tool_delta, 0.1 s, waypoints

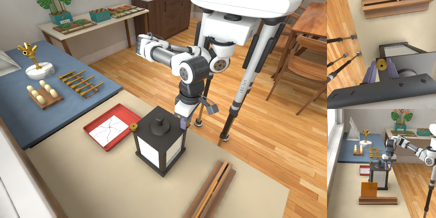R 82 459 379, 0 100 0, -55 0 -83, 27. Base. Camera 662, 0 71 70, 100 1 0

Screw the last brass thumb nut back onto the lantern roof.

R500500500500500523473 B500500500
